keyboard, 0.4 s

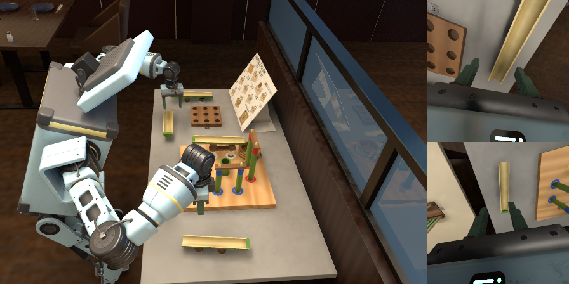R 5 877 735, 6 100 6, -10 -6 99, 42. L -161 1070 1563, 0 100 0, -97 0 -23, 72. Base. Camera 1193, 3 64 77, 100 -5 0

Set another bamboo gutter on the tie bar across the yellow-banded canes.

L> a22 f11 w23 e7
